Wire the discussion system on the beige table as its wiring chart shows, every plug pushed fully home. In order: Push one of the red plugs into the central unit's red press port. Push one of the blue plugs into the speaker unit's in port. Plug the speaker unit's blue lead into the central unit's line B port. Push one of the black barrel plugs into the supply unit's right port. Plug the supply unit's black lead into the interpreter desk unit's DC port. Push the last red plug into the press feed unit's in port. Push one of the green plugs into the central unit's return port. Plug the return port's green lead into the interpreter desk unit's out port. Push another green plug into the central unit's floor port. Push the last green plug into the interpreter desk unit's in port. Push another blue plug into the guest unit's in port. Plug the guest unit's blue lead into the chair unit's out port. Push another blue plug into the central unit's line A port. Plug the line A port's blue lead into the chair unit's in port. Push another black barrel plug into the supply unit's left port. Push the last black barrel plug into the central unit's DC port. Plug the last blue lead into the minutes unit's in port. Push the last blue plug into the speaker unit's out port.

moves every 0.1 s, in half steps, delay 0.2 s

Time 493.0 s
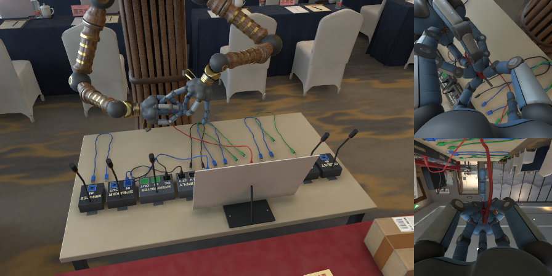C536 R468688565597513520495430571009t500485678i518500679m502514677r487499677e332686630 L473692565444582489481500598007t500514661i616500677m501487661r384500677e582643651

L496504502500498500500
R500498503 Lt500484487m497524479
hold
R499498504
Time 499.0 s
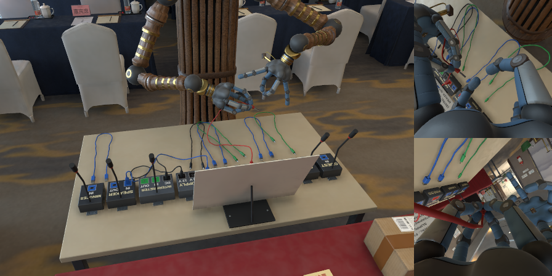C536 R550688572591540488541409508008t500486678i515500678m500514677r487499677e410686644 L571685597450586490497511599025t500522663i646500658m500478662r355500657e669631688

R512494471510510520500t499525482m494462469r536505471e545496449 L536504503493520489500
R512496469508510522500t499525482e521478425 L537506501491520488500
R515496468508510522500t499524483i470499479m493463470r535505472e501458402 L538506500491520488500
R516494470510510520500t499521485i474499483m493466474r531505476e497446391 L540504501493520489500
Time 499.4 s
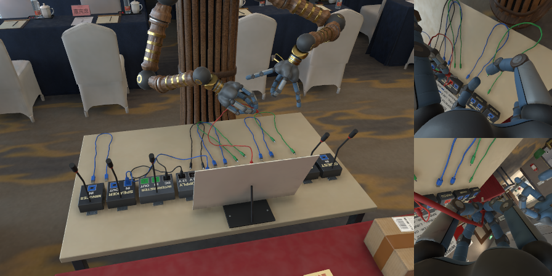C536 R554688565582556486556417496008t500486677i515500678m501514677r487499676e420685632 L582686598456590491515517597025t500522663i646500658m500478662r355500657e672626690

R519494464508512522500t499522485r532505476e515446394 L546506503493522487500
R519492459509514525500t499522486e535446400 L552506502491526485500
R523492457512516527500t499519488i478499487m493469477r528505480e550442402 L557506502491530485500
R525492456510518529500t499519488e565444411 L559508503492530484500
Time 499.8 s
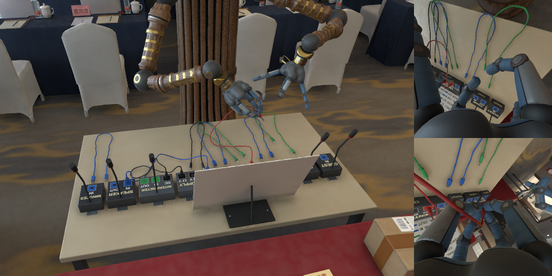C536 R558688556569570485569429485008t500486677i515500678m500514677r487499676e423673609 L592688597463593492534521592025t500522663i646500658m500478662r355500657e674620692

R524494453509518530500t499522486i475499484m493466474r532505477e576446423 L559508503492530484500
R526498451509518530500t499524483i471499480m493463470r535505473e578440427 L560506501492532484500
R528506448508518529500t499522485i475499483m493466473r532505476e580434431 L560506501495532483500
R532516444505518529500t499524484i472499481m493464471r534505474e587432439 L558508500495532483500
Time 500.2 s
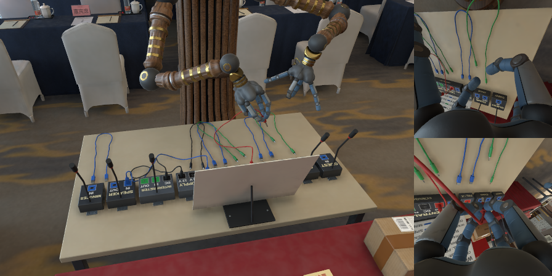C536 R562688547552584484579446471008t500486678i515500678m500514677r487499677e434664595 L604690598471595494554522581025t500522663i646500658m500478662r355500657e675615693

R537526437505520529500t499525482i470499479m493462468r536505471e598432447 L557508502497532485500
R542536434505520529500t499525482e611432460 L559508503497532485500
R538542436503518528500t499525483i471499480m493462469r536505472e612436474 L559506503497532485500
R532542444503518525500t499525483i470499480 L559506503498532486500
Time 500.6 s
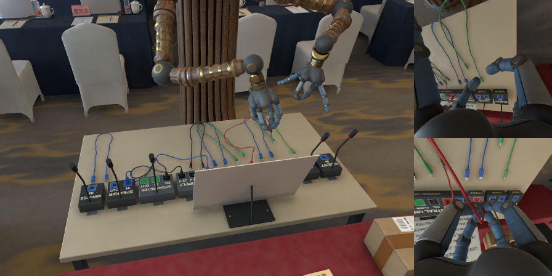C536 R569692534529594484584467457008t500486678i515500678m500514677r487499677e453649581 L619693598481598496575517564025t500522663i646500658m500478662r355500657e677608693

R523540452499512517500 L557506502498532486500
R514540460497504508500 L557508502498532486500
R503530474497502500500 L557506502500532484500
R497512490t499525482i471499480m493463470r535505473 L557506502501532486500
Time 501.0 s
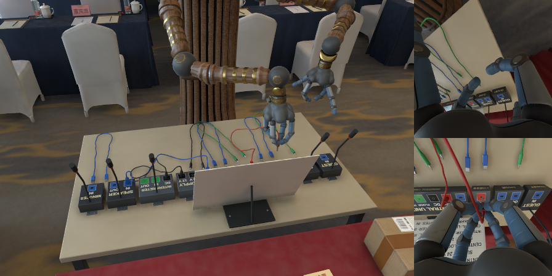C536 R577702521509599485583485446008t500486677i515500678m500514677r487499677e476637577 L633695598490600498590510542025t500522663i646500658m500478662r355500657e678602694

L542504502501524488500e503478490
Rt499519487i479498487m493469477r529506480 L517500501
Rt499517489i482498490m493471479r526506482 L502498501
Rt499517489r527506481
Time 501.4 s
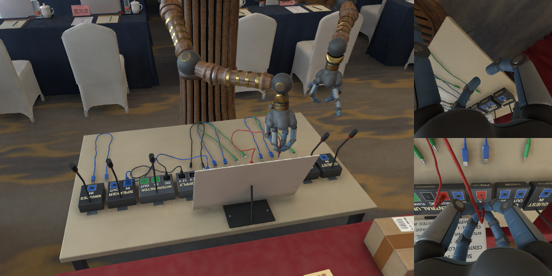C536 R578706517508598484582485445008t500486677i515500678m500514677r487499677e479636578 L646697598500600500598500519025t500522663i646500658m500478662r355500657e679597693

Rt499518489
hold
hold
R494498501 L494496501
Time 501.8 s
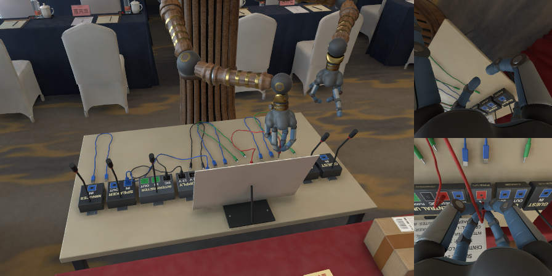C536 R578706517508598484582484445009t500486678i515500678m500514677r487499677e479636578 L646697598500600500598500520025t500522663i646500658m500478662r355500657e679597693

Rt499518489i482499490
Rt499518489i483499490
Rt499517489m492471479
hold
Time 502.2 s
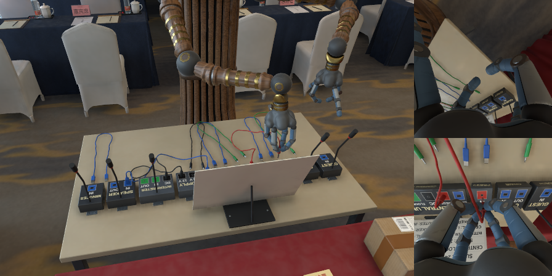C536 R577706517508598484582484445009t500485678i515500678m500514677r487499677e479637578 L645697598500600500598500520025t500522663i646500658m500478662r355500657e679597693

R499498502
R500506497502500501500
R499516492t499517489r526506482
R499520492t499517489
R500518497t499517489i484499491
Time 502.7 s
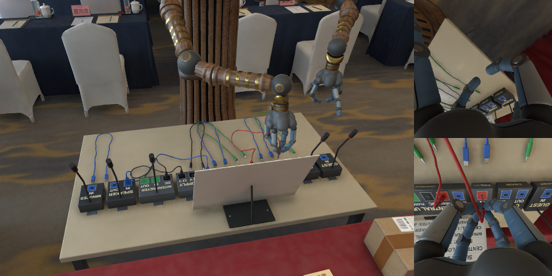C536 R577708516507599485582486445009t500485678i515500678m500514677r487499677e481636578 L645697598500600500598500520025t500522663i646500658m500478662r355500657e679597693

R497514500t499517489
R497512500t499517489
R499510502t499517489
R498508503t499517489
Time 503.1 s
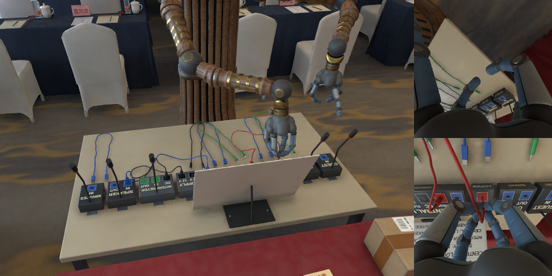C536 R578712515507599485582485445009t500485678i515500678m500514677r487499677e482637579 L645697598500600500598500520025t500522663i646500658m500478662r355500657e679597693

R496504502t499517489
Rt499517489
Rt499517489
Rt499517489r527506481
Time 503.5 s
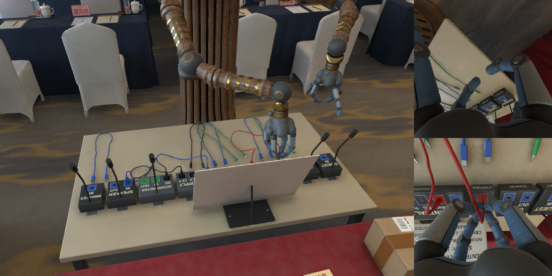C536 R578713515508599485582485445009t500485678i515500678m500514677r487499677e482637580 L645697598500600500598500520025t500522663i646500658m500478662r355500657e679597693

Rt499517489
R499500502t498518488i483499490m493470478r528506480
R499508502t498519488i482499490m493469477
R498514503t498519487i482499489r529506479
R498516503t498519487
R496520502t498520487i480499488m493467475r531506478
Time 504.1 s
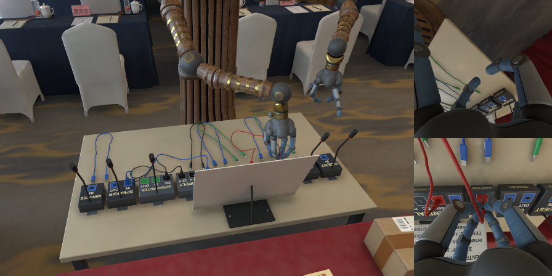C536 R578715515508599485582485445008t500486678i515500678m500514677r487499677e483638580 L645696598500600500598500520025t500522663i646500658m500478662r355500657e679597693

R497524500t498523485i476499485m493464471r534506474
R499524502t498525482i472499482m493461467r537506470
R498530503t498526481i471499480m493459465r538505468
R498530503t498526481r538505469
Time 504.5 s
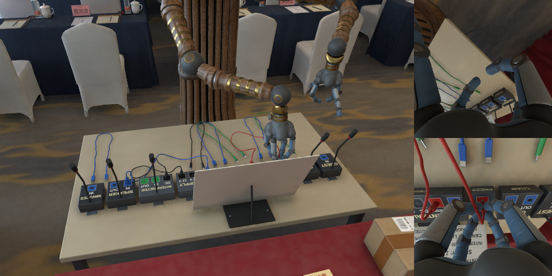C536 R578718515508599485582485445008t500486677i515500678m500514677r487499676e484639581 L645696598500600500598500520025t500522663i646500658m500478662r355500657e679597692

Rt498526481m493461467r535506472
Rt500525482i462500470m500464472r535501473
hold
hold
R498508503
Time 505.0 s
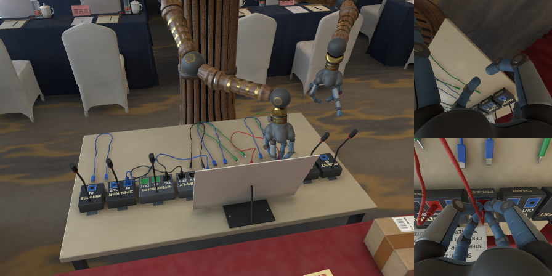C536 R578720515508599485582485445008t500486677i515501678m501514677r487499676e484639581 L645697598500600500598500520025t500522663i646500658m500478662r355500657e679597692

R498502503t500520487i470499479m499471480r528501480
Rt500507496i489500494m500489494r510500494e508490496
R498502503t500499500i501500500m500501500r499500500
hold
Rt500499500i501500500m500501500r499500500
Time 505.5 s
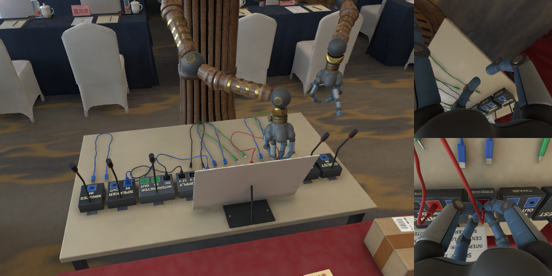C536 R578720515507599485582485445010t500485678i516500678m501515677r487499677e484639581 L645697598500600500598500520025t500522663i646500658m500478662r355500657e679597692

Rt500498499i502500499m500501499r499500499
Rt500497499i502500499m500502499r498500499
Ri502500499m500502499
R498494503t500497500i503500500m500503500r497500500
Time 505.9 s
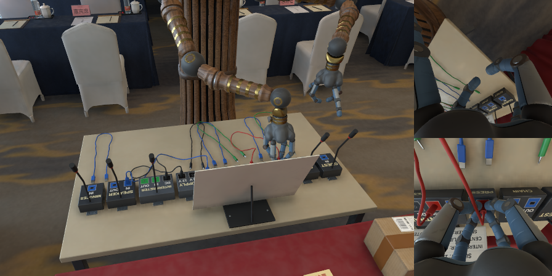C536 R578720515508599485582485445015t500482677i518501677m501517677r484499676e483639581 L645697598500600500598500520025t500522663i646500658m500478662r355500657e679597692

R496472505t500492501i509500501m499509501r490501502
R497450508t500492502m499509502r490501503
R493438515t500493502i507499501m499507502r492501502
R491434524m500504501r496500501
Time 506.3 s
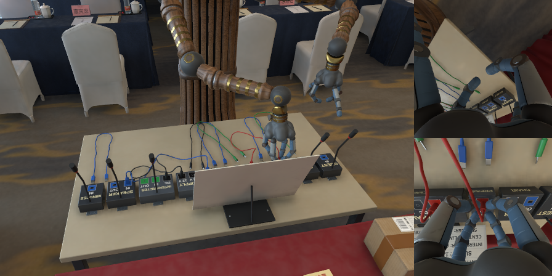C536 R578715516508599485582485445030t500475678i525501678m500525677r476500678e481638580 L645697598500600500598500520025t500522663i646500658m500478662r355500657e679597693

R490428535r497500501
R485426542503496500500
R472444552504486495500e451508492
R457464558503474490500e423526498 L490498500
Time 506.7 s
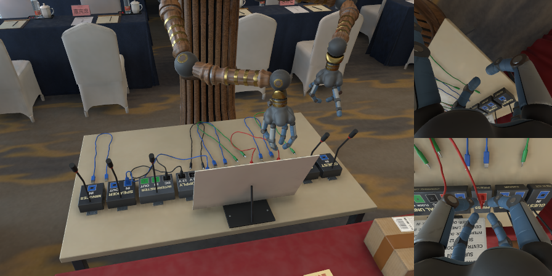C536 R576699523509598485583484446037t500471679i528500678m500528678r472500679e474638577 L645697598500600500598500520025t500522663i646500658m500478662r355500657e679597693

R450474560504468485500 L455500492500498500500
R449474559502468484500 L416502484500494500500
R445478553502468484500 L398504481500492500500
R437480544500466484500 L398506481500492500500e489520430
